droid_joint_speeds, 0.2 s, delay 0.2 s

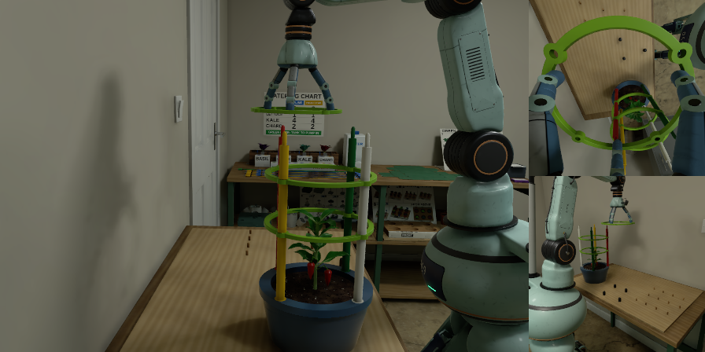R joints -6 0 90 -1 82 -133, 412 36 1220, 1 0 -100, -76 65 -1, 142, tips 0 -86 144, 75 44 144, -75 44 144. Torso joints 272. Base. Camera 458 1079 1257, 2 -98 -19, -100 -3 2

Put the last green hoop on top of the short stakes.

[-0.63, 0.03, -0.15, -0.08, 0.18, 0.40, 0.00, 0.000, 0.000, 0.000, 0.000, 0.000, 0.000, 0.000, 0.000, 0.000, 0.000, 0.000, 0.000, 0.00]
